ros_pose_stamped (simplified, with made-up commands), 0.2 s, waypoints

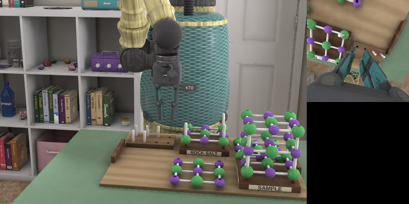R 646 -97 121, 0 1 -100, -12 -99 -1, 22. Camera 1872 -121 490, -96 -1 -27, -2 100 1
pose: {position: {x: 0.6465, y: -0.0969, z: 0.1208}, orientation: {x: -0.998, y: 0.062, z: 0.000, w: 0.003}}
gripper: {position: 0.0218}

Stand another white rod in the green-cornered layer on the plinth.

pose: {position: {x: 0.6148, y: -0.1236, z: 0.0908}, orientation: {x: -0.998, y: 0.061, z: 0.001, w: -0.001}}
